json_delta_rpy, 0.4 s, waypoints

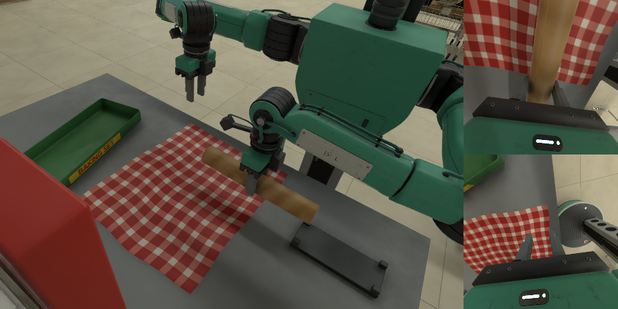R 345 -376 144, -1 0 -100, -100 8 1, 35. L 486 -93 80, 0 1 -100, -100 7 0, 46. Camera 945 54 596, -66 -32 -67, -51 85 10

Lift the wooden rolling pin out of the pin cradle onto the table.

{"right": {"position": {"x": -0.5, "y": 0.2, "z": 0.4}}, "left": {"position": {"x": -4.8, "y": -108.1, "z": 0.0}, "rotation": {"roll": -0.5, "pitch": -0.1, "yaw": 0.9}, "grip": 0.33}}
